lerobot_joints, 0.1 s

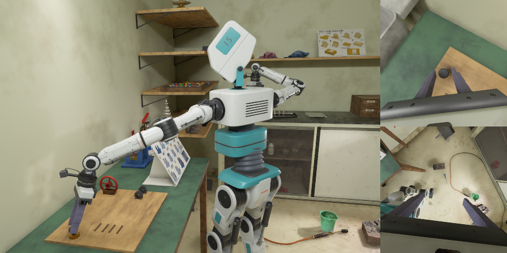R joints 168 83 -135 118 -66 115 -143, 300 -399 339, 0 0 -100, 0 -100 0, 128. L joints 96 114 -120 47 -83 50 18, 36 899 57, 4 37 -93, 99 -12 -1, 50. Torso joints 389. Base. Camera -958 1050 659, 79 -56 -24, -58 -81 -2
{"right_j1.pos": 168.3, "right_j2.pos": 82.6, "right_j3.pos": -134.7, "right_j4.pos": 117.8, "right_j5.pos": -66.0, "right_j6.pos": 115.1, "right_j7.pos": -143.1, "right_grip.pos": 100, "left_j1.pos": 96.5, "left_j2.pos": 114.2, "left_j3.pos": -119.6, "left_j4.pos": 47.4, "left_j5.pos": -82.8, "left_j6.pos": 50.1, "left_j7.pos": 18.3, "left_grip.pos": 39, "t1.pos": 388.9, "forward.pos": 0.0, "left.pos": 0.0, "turn_left.pos": 0.0}

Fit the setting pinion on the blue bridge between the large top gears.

{"right_j1.pos": 168.3, "right_j2.pos": 82.6, "right_j3.pos": -134.7, "right_j4.pos": 117.9, "right_j5.pos": -66.0, "right_j6.pos": 115.1, "right_j7.pos": -143.0, "right_grip.pos": 100, "left_j1.pos": 97.5, "left_j2.pos": 113.7, "left_j3.pos": -121.1, "left_j4.pos": 46.2, "left_j5.pos": -82.2, "left_j6.pos": 49.8, "left_j7.pos": 17.7, "left_grip.pos": 39, "t1.pos": 388.9, "forward.pos": 0.0, "left.pos": -0.1, "turn_left.pos": 0.0}
